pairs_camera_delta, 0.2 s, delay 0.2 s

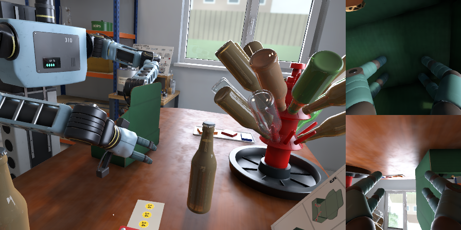R -101 99 641, 31 36 88, -90 -19 39, 75, tips 19 -46 131, 19 46 131, -19 45 131, -19 -45 131. L -144 116 863, -7 96 29, 63 -18 75, 61, tips 18 40 131, 19 -38 131, -19 -37 131, -19 38 131. Base. Camera 1136, 7 -96 -29

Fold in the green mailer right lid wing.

R: position x=+2 y=+1 z=+0 rotation rx=+0.1 ry=+0.0 rz=+0.1 grip=+1 index index_x=+0 index_y=+0 index_z=+0 middle middle_x=+0 middle_y=+1 middle_z=+1 ring ring_x=+0 ring_y=+0 ring_z=+0 | L: position x=-1 y=+9 z=+4 rotation rx=+0.1 ry=+0.0 rz=+0.3 grip=+9 thumb thumb_x=+0 thumb_y=+4 thumb_z=+1 index index_x=+0 index_y=-5 index_z=+1 middle middle_x=+0 middle_y=-6 middle_z=+1 ring ring_x=+0 ring_y=+5 ring_z=+1 | base forward=+0 left=+0 turn_left=+0.0
